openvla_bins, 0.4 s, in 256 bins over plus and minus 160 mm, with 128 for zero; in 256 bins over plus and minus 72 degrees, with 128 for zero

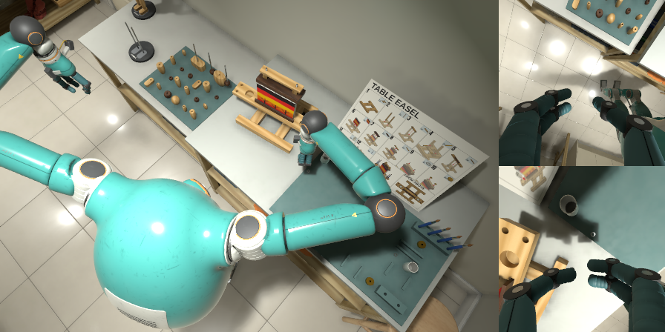R 191 -46 1065, 3 32 95, -7 95 -32, 14, tips 0 -16 129, 12 15 130, -12 15 130. L -546 -251 965, 2 36 93, 95 30 -13, 30, tips 0 25 146, 12 -23 147, -12 -23 147. Base. Camera 1102, -2 -36 -93

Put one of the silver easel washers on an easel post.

142 152 154 125 127 128 29 128 128 128 128 128 128 128 128 128 128 128 128 128 128 128 61 128 128 128 128 128 128 128 128 128 128 128 128
